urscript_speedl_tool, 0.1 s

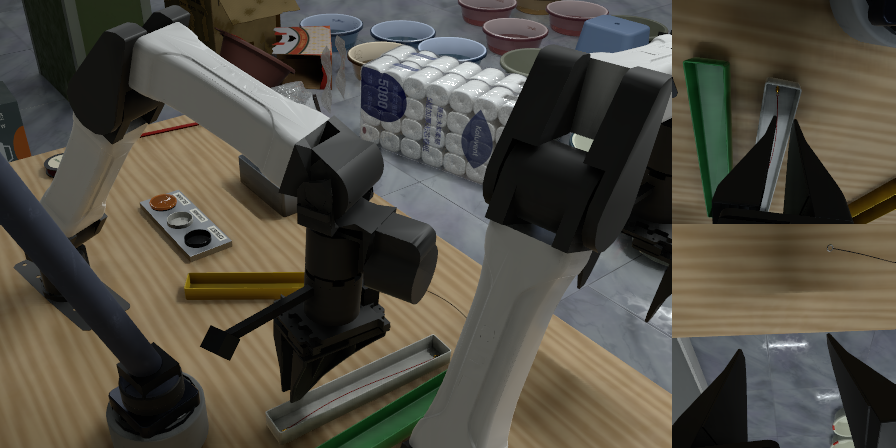R 301 488 598, -1 100 1, -71 -1 70, 75. L -46 556 528, -5 100 -1, -53 -2 85, 15. Camera 609, 0 55 83, 100 0 0

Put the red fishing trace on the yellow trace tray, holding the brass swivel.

speedl(in_tool([0.000, 0.000, 0.000, 0.00, 0.00, 0.00]), a=5) # right
rq_move(0) # right
speedl(in_tool([0.001, -0.006, 0.011, 0.05, -0.01, 0.01]), a=5) # left
rq_move(205) # left
